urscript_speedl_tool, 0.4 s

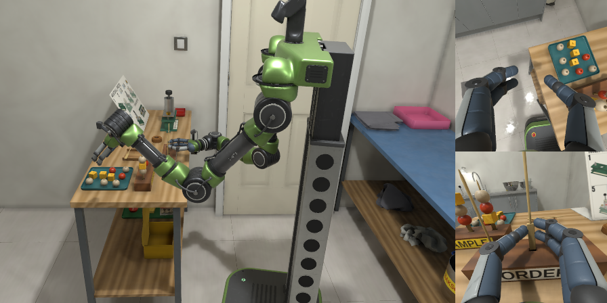R -252 821 1804, -100 0 -6, -6 0 100, 8, tips 0 -13 146, 12 12 147, -12 12 147. L -446 675 1352, -55 82 17, 31 0 95, 42, tips 0 30 145, 12 -29 147, -12 -29 147. Base. Camera 904, 2 42 91, 100 -4 0

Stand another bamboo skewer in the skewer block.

speedl(in_tool([-0.041, 0.001, -0.001, 0.00, 0.00, 0.00]), a=5) # right
rq_move(255) # right
set_thumb([0.000, 0.000, 0.000]) # right
set_index([0.000, 0.000, 0.000]) # right
set_middle([0.000, 0.000, 0.000]) # right
speedl(in_tool([0.000, 0.000, 0.000, 0.00, 0.00, 0.00]), a=5) # left
rq_move(170) # left
set_thumb([0.000, 0.000, 0.000]) # left
set_index([0.000, 0.000, 0.000]) # left
set_middle([0.000, 0.000, 0.000]) # left
set_base([0.000, 0.000, 0.000])
